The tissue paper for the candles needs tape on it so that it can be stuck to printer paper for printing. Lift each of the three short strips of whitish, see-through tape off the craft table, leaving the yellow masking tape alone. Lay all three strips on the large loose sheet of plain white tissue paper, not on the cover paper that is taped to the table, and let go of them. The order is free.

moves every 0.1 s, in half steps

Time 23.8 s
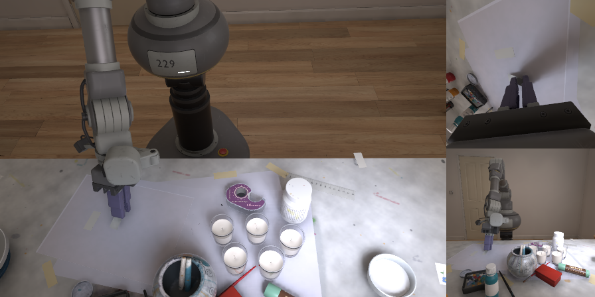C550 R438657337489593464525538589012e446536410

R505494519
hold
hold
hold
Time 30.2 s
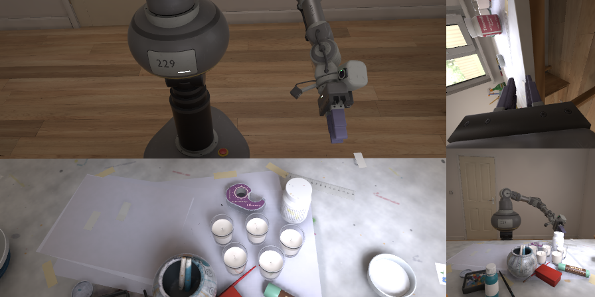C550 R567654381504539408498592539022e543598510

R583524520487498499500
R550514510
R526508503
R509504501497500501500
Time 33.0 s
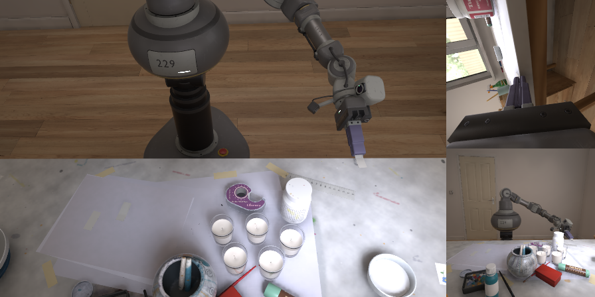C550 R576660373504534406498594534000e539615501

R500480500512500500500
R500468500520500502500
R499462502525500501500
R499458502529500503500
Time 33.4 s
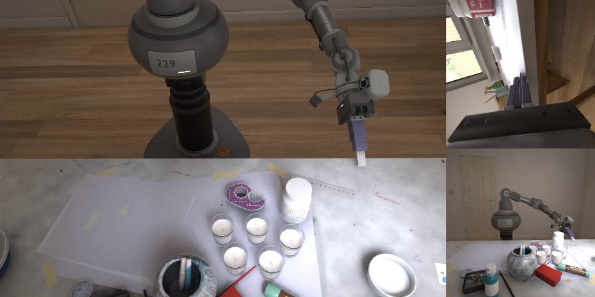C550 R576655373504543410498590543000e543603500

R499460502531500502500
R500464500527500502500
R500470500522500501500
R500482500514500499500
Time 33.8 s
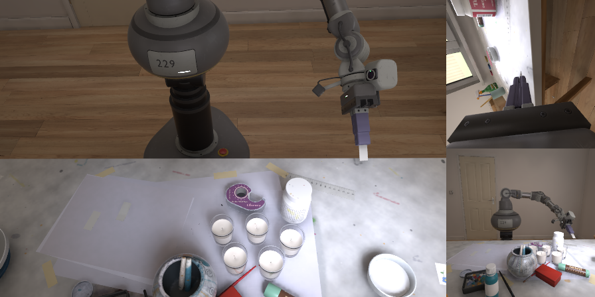C550 R576650373504555417497583555000e547582494

R500490500
R500496500
hold
hold
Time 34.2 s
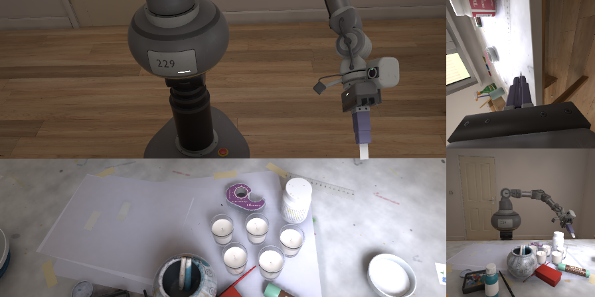C550 R576649373504557418498582557000e548577492

hold
R479492493504504500500
R453482485510506499500
R421470473517512498500
R396462464522514499500
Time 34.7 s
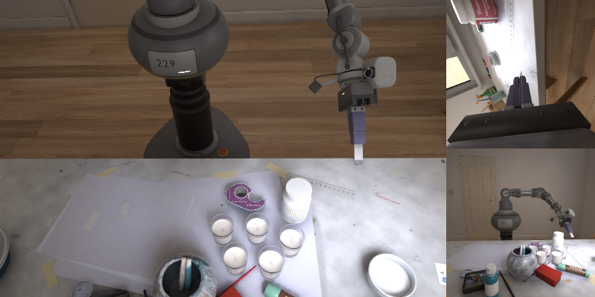C550 R570647372502560420499580560000e547570489

R379460458526516499500
R369462455526516499500
R363464453527516497500
R363468453524516498500
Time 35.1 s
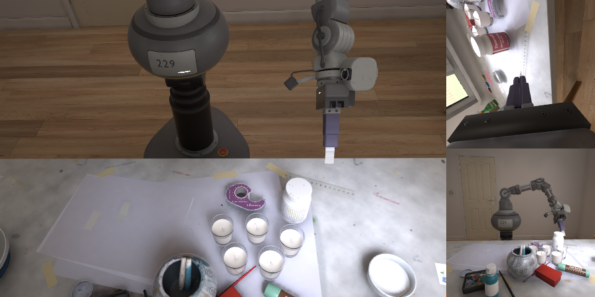C550 R551641365496570429506571570000e542549473

R361470452522514499500
R361476452520514498500
R359480452517512498500
R359484452517510498500
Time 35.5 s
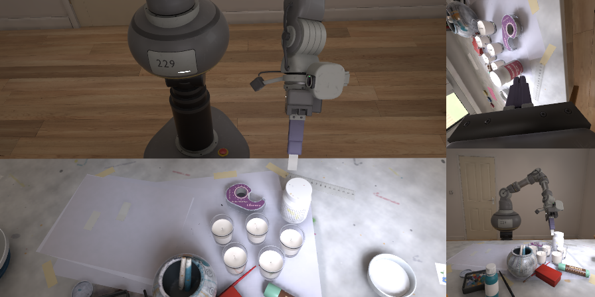C550 R529637357492578438512563577000e529535456

R358488451514508499500
R359492452513508498500
R359496449512508500500
R360498447510508499500
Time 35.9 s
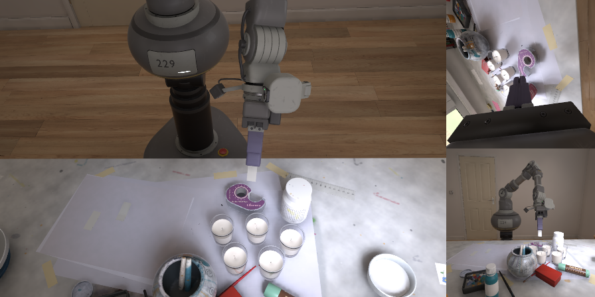C550 R507636350490582444516557581000e514526441

R362500444510506499500
R362506444508506498500
R364510440507504500500
R366516437
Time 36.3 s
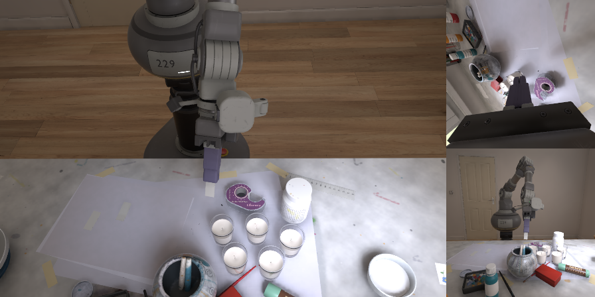C550 R486637341488585448519553583000e497524428

R368522433504502500500
R371528431e395534433
R372532429e396542436
R378536432
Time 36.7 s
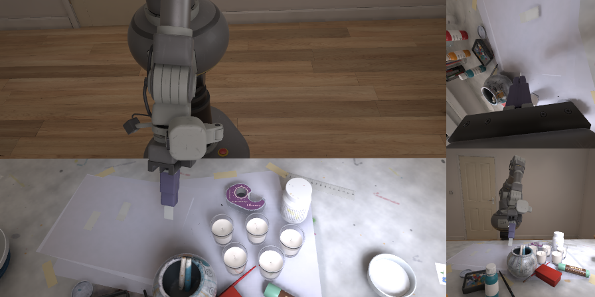C550 R465641330488586450520551584000e480529417

R396546447
R421556469
R459554499500500500500
R486544524503500499500
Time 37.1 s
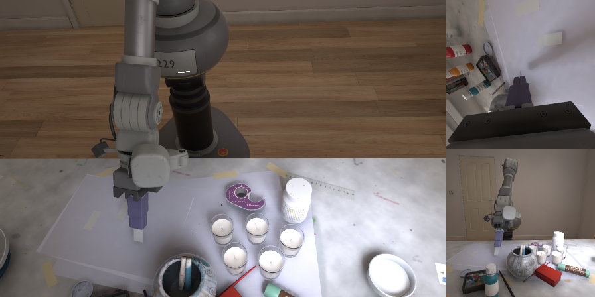C550 R451649323488586450520551584000e468537410

R503532539508500498500
R508526542514500496500
R508526535516500496500
R506526526519500495500
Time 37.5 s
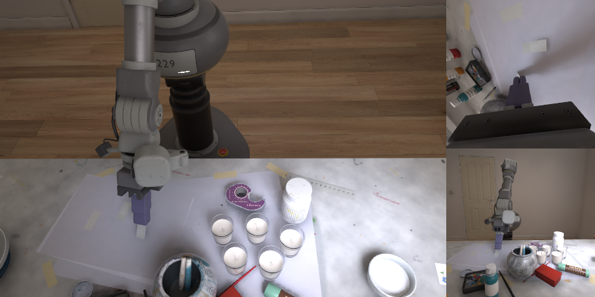C550 R452654329489589455520546586000e467537409

R505524519516500496500
R503520511514500496500
R503514506
R501508503505500499500
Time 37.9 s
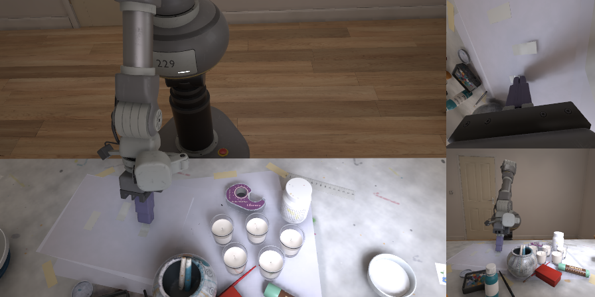C550 R452657331491592462521539590000e466539408

hold
hold
hold
R500500500500500500512
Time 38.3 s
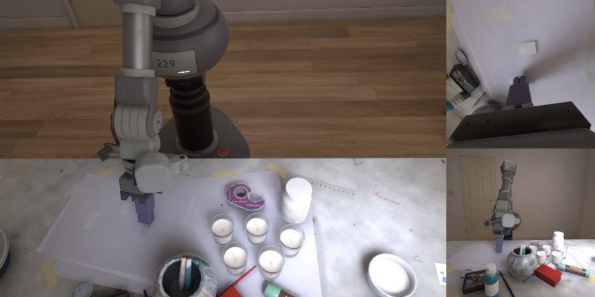C550 R452658332491593464521537590000e466540408

hold
hold
hold
hold
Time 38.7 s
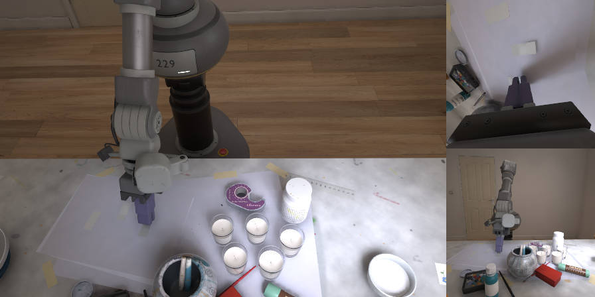C550 R452658332491593464521537590013e466540408

hold
R501498503
R501498505
R502498508
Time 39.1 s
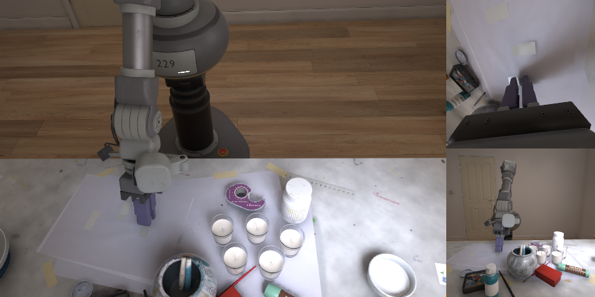C550 R452658332491593464521538590012e466539408

R503500511
R502500513
R503498515
R504496516
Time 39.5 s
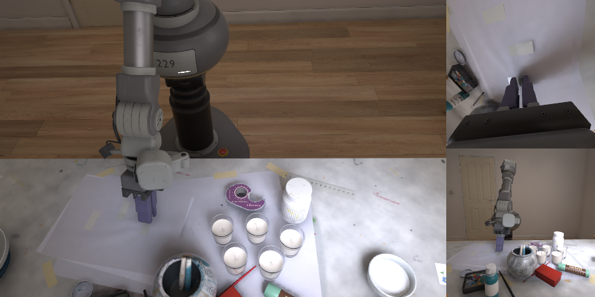C550 R453658333491593464521538590012e466538409

R506494522
R506494522
R505496519
hold
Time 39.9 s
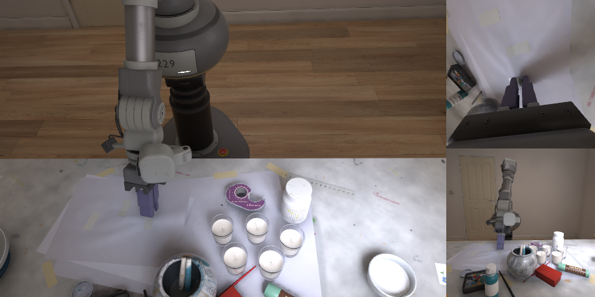C550 R454657337491593463521538590012e467536410

hold
hold
R500498500
hold
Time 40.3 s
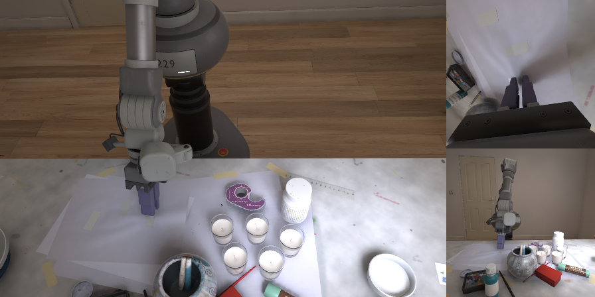C550 R454657337491593464521538590012e467536410

R500498500503500499503
R498500499511500497500
R499504497519500495506
R498506496526500494500
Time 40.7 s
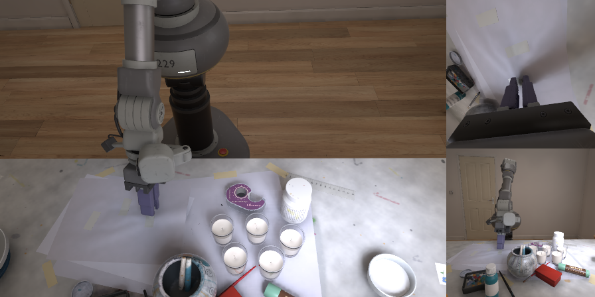C550 R454657337492594467522534592019e466537409

R499506495529500494500
R498504496532500493500e491538483
R498504496532500493503
R501506498533500491500
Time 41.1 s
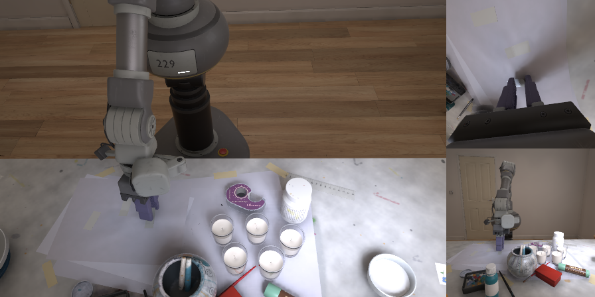C550 R453658336496599483523517596021e464542407

R501506498530500492500
R499506497530500492500
R499506497529500494500
R499506497526500494500
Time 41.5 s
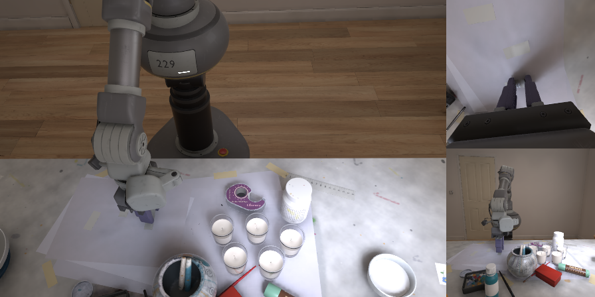C550 R453659336500600500523500597021e462550404

R500506500519500495507
R501504503
R500502504504500498511
R500504507
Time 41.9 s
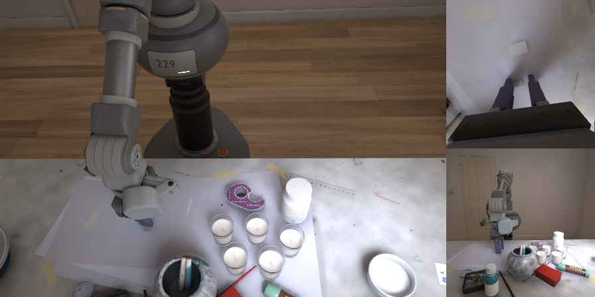C550 R454659336502600508523492597032e460556402

R502504508500500500505
R501504510
R502504508502500501505
R503504511
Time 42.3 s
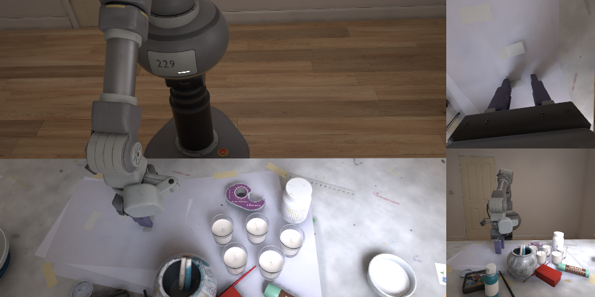C550 R454659337502600508523492597043e460554402

R503504511502500501505
R502504513
R503498511
R504486514501500498500
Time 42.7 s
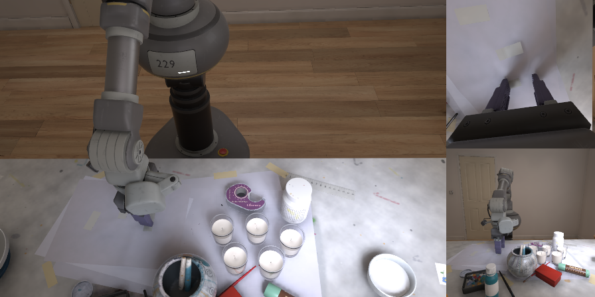C550 R454659338501600508523492597048e461553403

R504476514
R504466514
R503470511
R502482508
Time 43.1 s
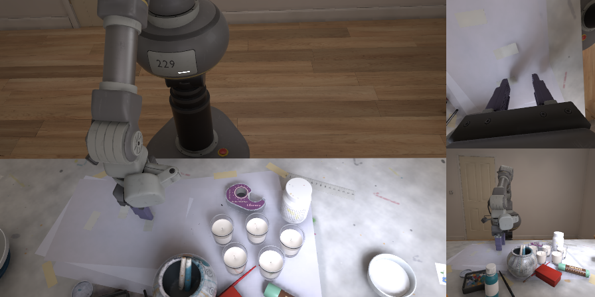C550 R455655340502600508523491597048e461548404

hold
hold
hold
hold
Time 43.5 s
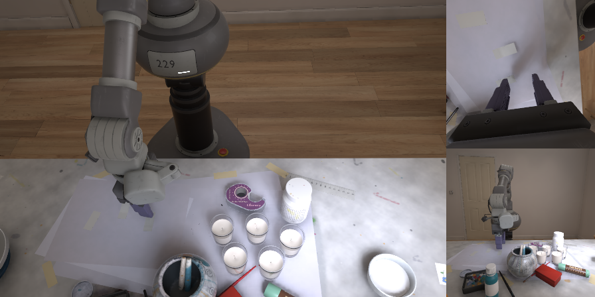C550 R455654341502600508523491597048e461547405

hold
hold
hold
hold
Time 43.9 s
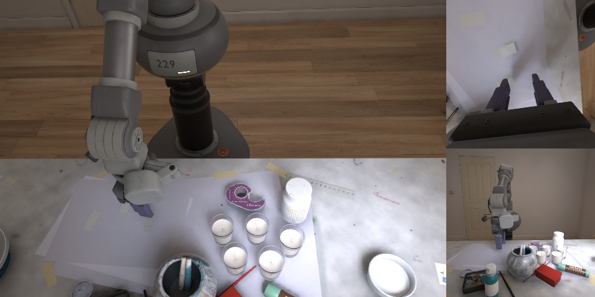C550 R455654341502600508523491597048e461547405

hold
hold
hold
hold
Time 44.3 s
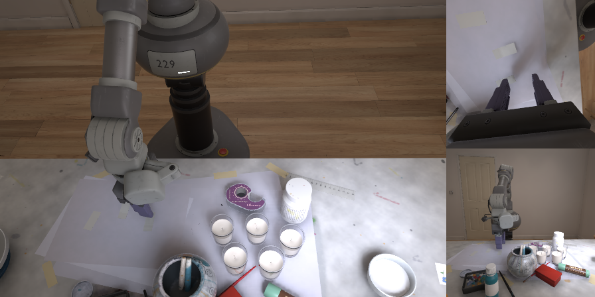C550 R455654341502600508523491597048e461547405

hold
R502480508495500501506
R504460516486500504516
R506436529475500507500
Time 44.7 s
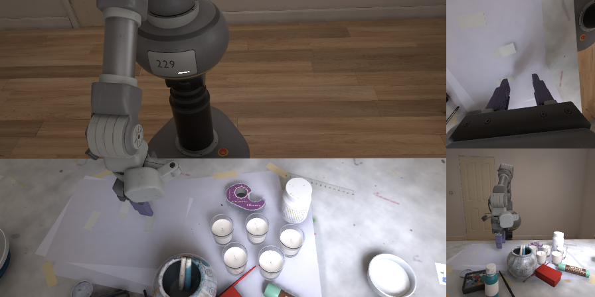C550 R455653341502600506523493597048e462544406

R509420540467500509526
R512418551460500509500
R514422559457500510509
R515428566456500512500
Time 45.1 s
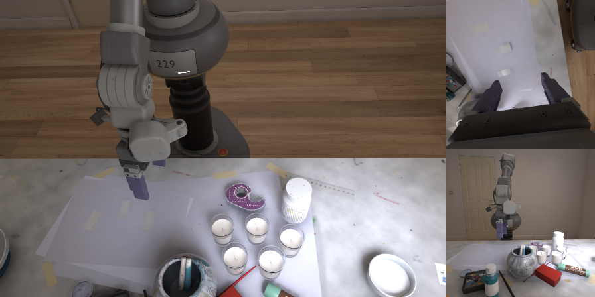C550 R457640348497599486523514596083e466524417

R515432566456500512508
R514434564459500511500
R513440558463500509503
R510452547470500508500
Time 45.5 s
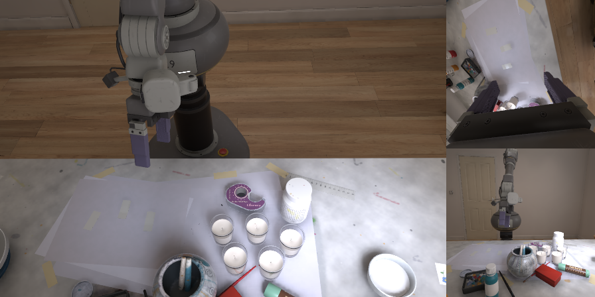C550 R459630358491593464521537590094e471509431

R507464536476500505500
R506478522486500504500
hold
hold
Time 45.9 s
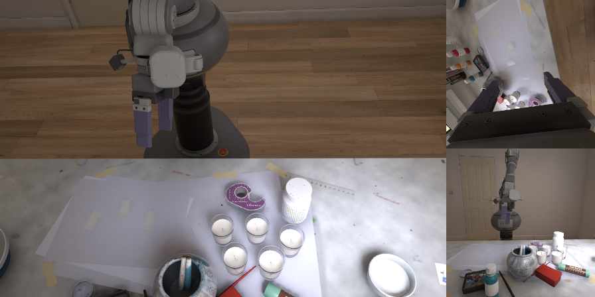C550 R460625362489588454520547586094e474505438

hold
hold
hold
hold
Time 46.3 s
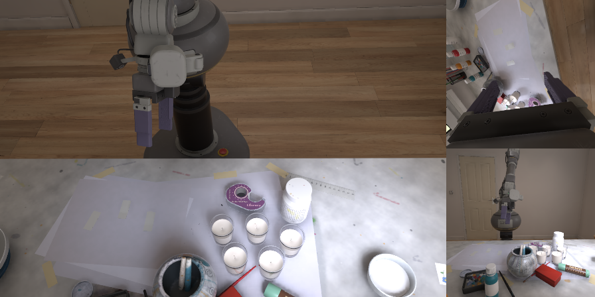C550 R460625362489588454520547586094e474505438

R499500502
hold
hold
hold
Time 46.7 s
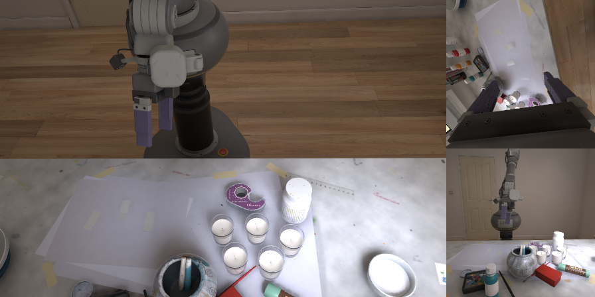C550 R460625363489588454520547586094e474505438

done
